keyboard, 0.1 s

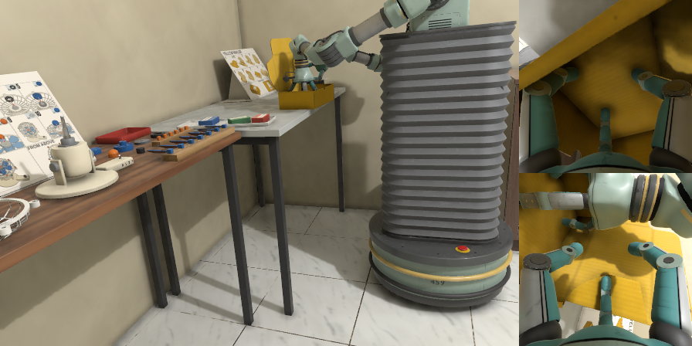R 189 126 1875, -81 28 -51, -47 -83 30, 70, tips 0 -45 146, 39 22 147, -33 20 146. L 172 251 1770, 1 100 -1, -89 1 45, 86, tips 0 50 146, 44 -25 147, -44 -26 146. Base. Camera 1029, -3 30 95, 100 10 0

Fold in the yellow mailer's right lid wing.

R> a1 z3 middle -2 1 0 L> z6
